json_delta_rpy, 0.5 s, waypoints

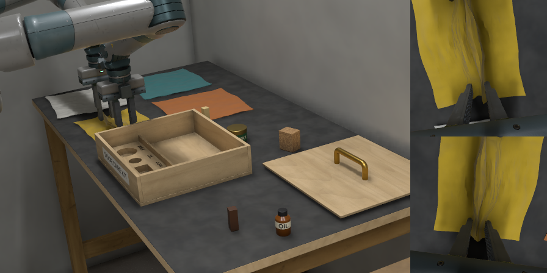R 468 2 14, 0 0 -100, 100 -1 0, 27. L 465 192 14, 0 0 -100, -100 1 0, 26. Base. Camera -74 -1775 741, 38 85 -38, 90 -44 -9

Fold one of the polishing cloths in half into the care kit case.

{"right": {"position": {"x": -0.5, "y": -1.1, "z": -1.8}, "grip": 0.18}, "left": {"position": {"x": 0.1, "y": -0.1, "z": -1.0}, "rotation": {"roll": 0.0, "pitch": 0.0, "yaw": -0.1}, "grip": 0.18}}
